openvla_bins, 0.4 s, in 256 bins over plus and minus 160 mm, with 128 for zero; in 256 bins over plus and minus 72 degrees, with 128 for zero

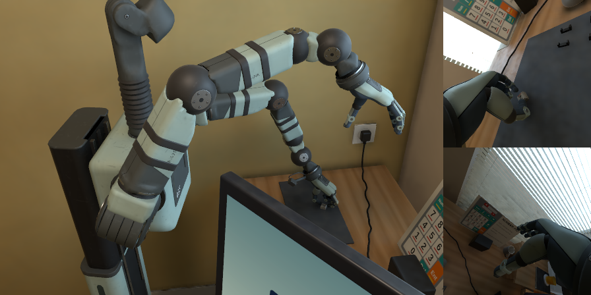R 318 -49 935, 5 83 56, 99 4 -16, 81, tips 13 -10 103, 18 89 104, 3 90 105, -11 90 102. L 358 203 1538, 7 83 56, -86 -23 45, 11, tips 15 -23 91, 14 -56 91, 5 -37 62, -8 -34 55. Base. Camera 1065, -6 -83 -56

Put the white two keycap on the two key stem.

128 128 128 128 128 128 255 128 128 128 128 128 128 128 128 128 128 128 128 128 132 130 128 128 128 12 128 124 128 128 132 128 128 128 128 128 128 128 128 128 128
